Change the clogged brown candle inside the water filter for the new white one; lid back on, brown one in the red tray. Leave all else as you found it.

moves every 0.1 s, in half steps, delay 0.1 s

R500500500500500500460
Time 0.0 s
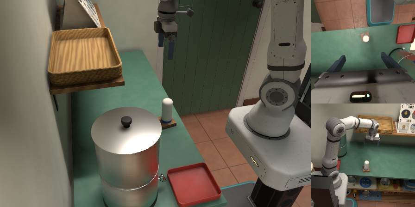C536 R512610486500600500526500403110e586516441

R498498489500500500460
R494492474500500500460
R485486449500500500460
R477480425500500500460
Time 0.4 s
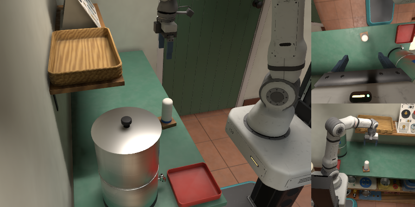C536 R511609483500600500526500403088e587516440

R473474405
R472472395
R470472392
R468472392
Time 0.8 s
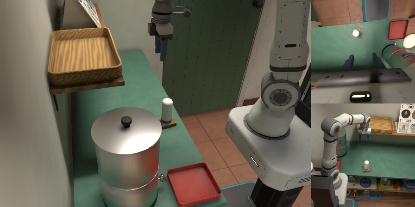C536 R506604464500600501526501403053e589515435

R468470392
R468470392
R468472392
R468472394
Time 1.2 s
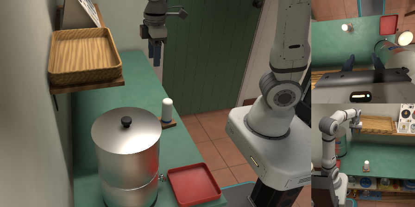C536 R500599444500600501526501403052e589515431

R468474394
R467476391498498501500
R467482389
R465488391
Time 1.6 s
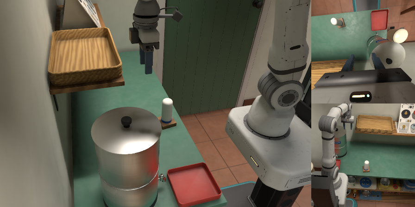C536 R493594420500600501526501404052e585516427

R465500391498500500500
R464514393
R468534402
R472550413
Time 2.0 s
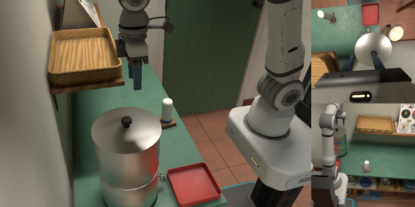C536 R486594398500600501527500404052e576518421

R480554438
R488548464
R495532486
R499514498
